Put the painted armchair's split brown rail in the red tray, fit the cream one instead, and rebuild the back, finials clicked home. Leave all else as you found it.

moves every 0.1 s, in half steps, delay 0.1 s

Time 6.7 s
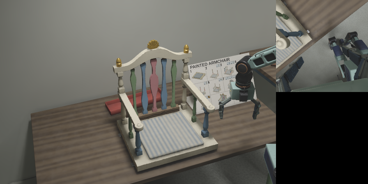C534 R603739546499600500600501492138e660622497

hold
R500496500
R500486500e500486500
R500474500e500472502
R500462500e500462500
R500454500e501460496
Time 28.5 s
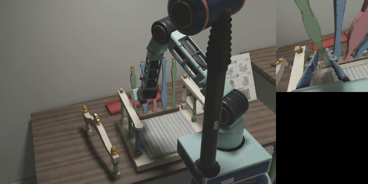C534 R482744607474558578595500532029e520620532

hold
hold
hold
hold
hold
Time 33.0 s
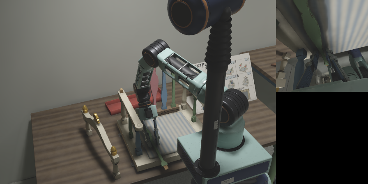C534 R504779553518582446595500532029e511650544

R498456508525500507500
R497446516531500510500
R497450532534500511500
R496460546536500512500
R495466554536500512500
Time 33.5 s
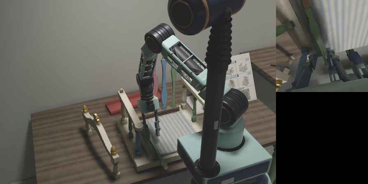C534 R503767558510595470595500532038e514630534

R495466554534500511500
R495466554535500509500
R495468554537500510500
R495466554536498512500
R495466552536500512500
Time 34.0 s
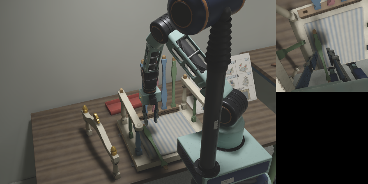C534 R502758573499600504595500532038e519616525

R495466554536500512500
R495464554536500512500
R495466554536500512500
R495466554536500512500
R495466554536500512500
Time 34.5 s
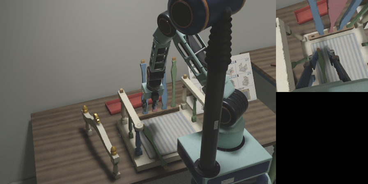C534 R500748588487592538595500532038e526608522

R495464554536500512500
R495466554536500512500
R492470556536500512500e518510530
R488492557534500513500e503530544
R487512554532500513500
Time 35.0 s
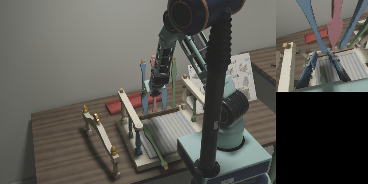C534 R499739603478572566595500532038e531607526

R485520544527498510500
R490520531519500506500
R495512515510500502500
R497504505504500501500
hold
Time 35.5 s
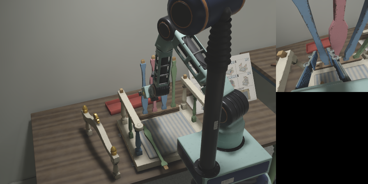C534 R496743612474558577595500532038e526619536

hold
R502500500500500500462
hold
hold
hold
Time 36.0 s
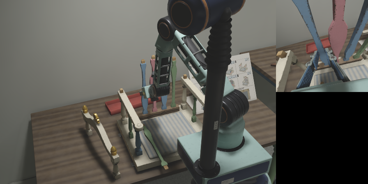C534 R496744612474557578595500532026e526619536

hold
hold
R500488500
R500470500
R500454498498500500500
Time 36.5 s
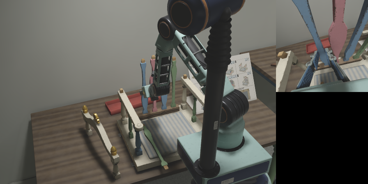C534 R496742612474557578595500532026e527618536

R501446494493500496500
R503458486485498495500
R507480477475496491500
R512500474468494489500
R510506471466494489500
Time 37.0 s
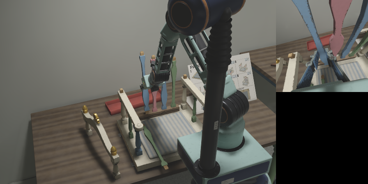C534 R497732608476569568594500534026e533606527

R510510471465494491500
R510514469465494491500
R512518470465494491500
R511522466465494491500
R511526466465496491500
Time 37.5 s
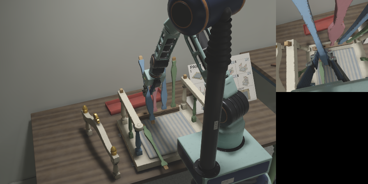C534 R500736600480590539592503539026e537603524

R514530464463498490500
R514534462463498490500
R512538460466500489500
R513542456466502487500
R514544452466502487500
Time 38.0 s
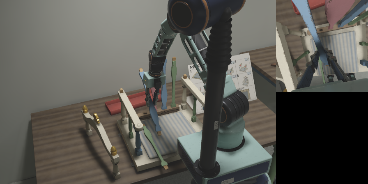C534 R504745589490599506592507539026e535609531

R516548450466502487500
R516550450468502485500
R517552446469502483500
R518554442469502483500
R519558439469502483500
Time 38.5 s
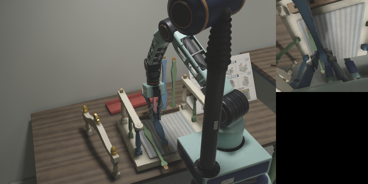C534 R509759575504597475594505535026e527622540

R519562437469502483500
R519560437468502485500
R519556439472502486500
R514548454480500490500
R508538473489500496500
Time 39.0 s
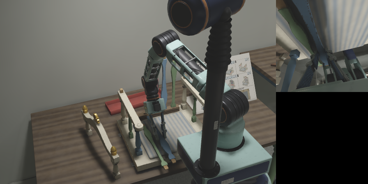C534 R514776558518584449595500533026e521642548

R504524489
hold
R500500500500500500500
hold
hold
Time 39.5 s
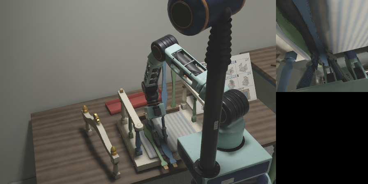C534 R515780556519582446595500533026e520648550

R500502500500500500512
hold
hold
hold
R500502500
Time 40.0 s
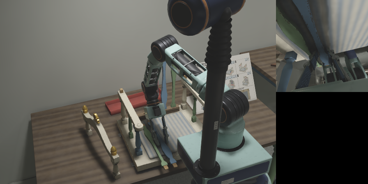C534 R515780556519582446595500533037e520648550

hold
R500494500504500501500
R500482502509500504500
R499464506519500506517
R500448512529500508500
R499446524535500509500
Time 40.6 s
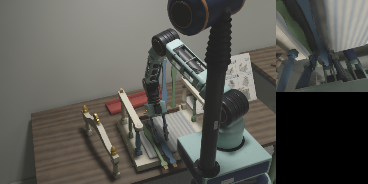C534 R514774557516588455595500533040e521640547

R498456540536500512500
R497464553534500511500
R499466555535500509500
R499466555537500510500
R498466557536500512500
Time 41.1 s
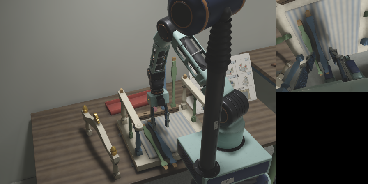C534 R514763569505599487595499532055e526620536

R498466557536500512500
R499466555534500511500
R497466554534500511500
R498466557536502512500
R498466557536500512500
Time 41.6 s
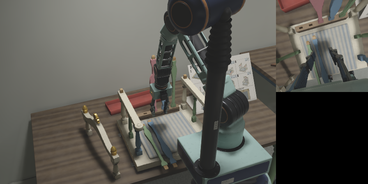C534 R513753585494597521595499531055e532609529

R497464554536500512500
R499464555536500512500
R499466555536498514500
R499468555536498514500
R498466557536500512500
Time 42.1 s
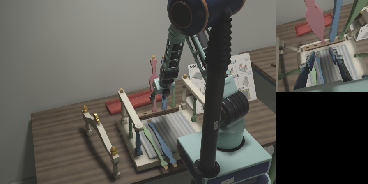C534 R513743600482583553595500532055e539605529

R492478556534500511500e509520535
R489504555534498511500e497544554
R487520552531498510500
R486522538523500509500
R491514523515500505500
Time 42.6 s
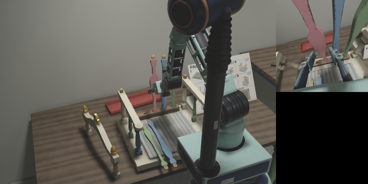C534 R510742615475561575595500532055e540613540

hold
hold
hold
hold
R500500500500500500460
R500500500500500500460
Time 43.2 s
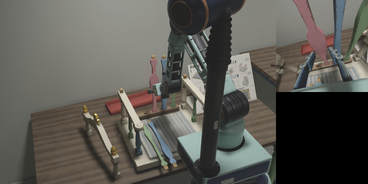C534 R510743617474557578595500532055e538618543

R500500500500500500460
R500500500500500500460
R500500500500500500490
R500500500500500500490
R500490500500500500490
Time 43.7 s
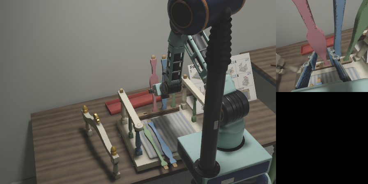C534 R510743617474557578595500532040e538618543

R500472502
R500454498498500500500
R503446495492500498500
R504456489485500495500
R508480481475498491500
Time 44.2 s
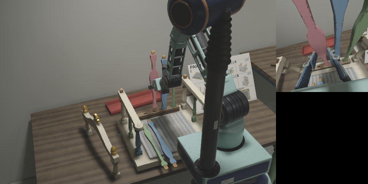C534 R510735616474560576595500532040e541610537

R510498473468496489500
R512504470466496489500
R512508470466496489500
R510514469465496491500
R510518469465496491500
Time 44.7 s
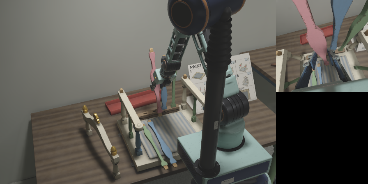C534 R513733609479581554594500535040e546602529

R511522468465496491500
R514526464465496491500
R514530464466498489500
R512534462466500489500
R513538458466500489500
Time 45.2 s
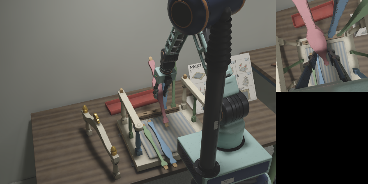C534 R516740600486596524593504538040e547604532

R515540456466500489500
R516544454466500487500
R514548452466502487500
R515550450468502485500
R517552446468502485500
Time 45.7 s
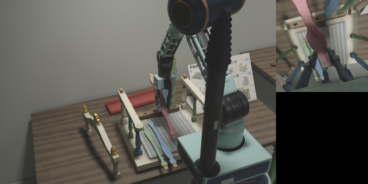C534 R520752587499600490593505536040e542615542

R520556443468502485500
R521560439468502485500
R520562435468502485500
R518562434468500485500
R517556438472500488500
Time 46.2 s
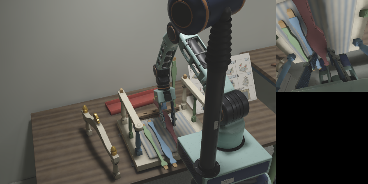C534 R525768571512591460594501533040e535632552

R514548452477502491500
R507536475489502496500
R502522490496500499500
R500508498
R500502500
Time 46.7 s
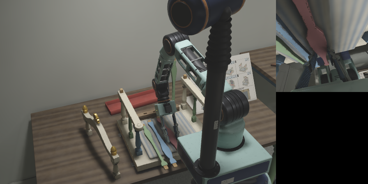C534 R528780561519582445595500532040e532647557

hold
hold
R500500500
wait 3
R500500500500500500515
hold
hold
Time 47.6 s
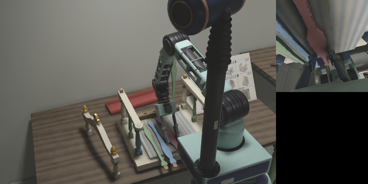C534 R528780561518582446595500532044e532647557

hold
R500496500502500500500
R500484502510500502500
R499468506517500506483
R500452510527500510500
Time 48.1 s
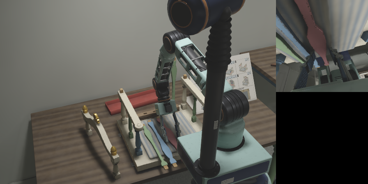C534 R528777561517585450595500532055e532644556

R500448520532500511500
R499454536537500510500
R498462551537500510500
R498464557534500511500
R498466557534500511500
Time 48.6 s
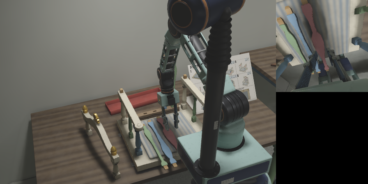C534 R528765570508598479595499532038e536621545

R498466557537500510500
R497466554536500512500
R498464557536502512500
R500464557536502512500
R499466555536500512500
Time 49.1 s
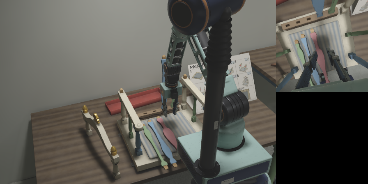C534 R527755586497599513595499531038e542610537

R497466554536498512500
R497464554536498512500
R499464555536500514500
R498464557536500514500
R498464557536498514500
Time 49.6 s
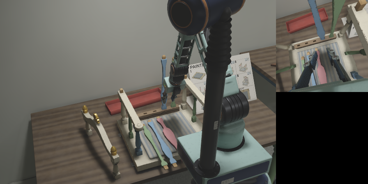C534 R527745601485588546595500531038e549605534

R496466556536498512500
R497476554536500512500
R490498557534500513500
R487518552531498510500
R487522542525498509500
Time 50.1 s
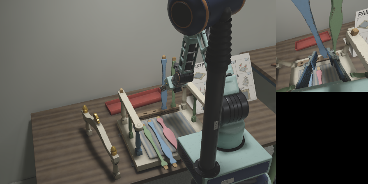C534 R525740617476566571595500532038e553609541

R490516527517500506500
R496508511
hold
hold
R500502498500500500462
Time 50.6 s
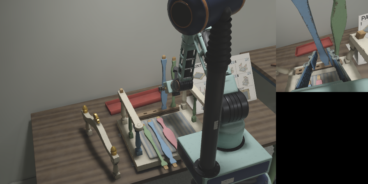C534 R524743621473557578595500532038e551618548

R500500500
R500500500
hold
hold
hold
